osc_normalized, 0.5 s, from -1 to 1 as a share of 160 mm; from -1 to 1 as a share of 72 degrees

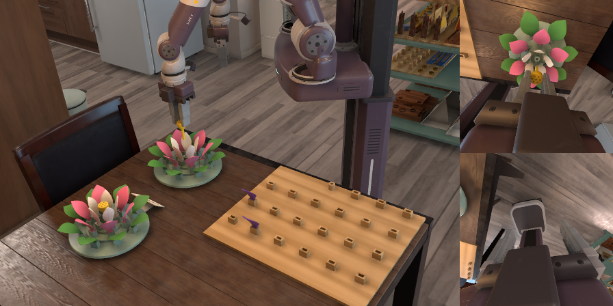R 322 -137 211, 0 0 -100, 0 -100 0, 94. L 441 226 175, -1 1 -100, 79 -61 -2, 25. Base. Camera 239 1498 872, 5 -84 -54, -100 -1 -7

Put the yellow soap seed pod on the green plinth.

[0.000, 0.000, 0.000, 0.000, 0.000, 0.000, -1.00, 0.001, -0.004, -0.293, 0.006, 0.007, 0.000, 1.00, 0.000, 0.000, 0.000]
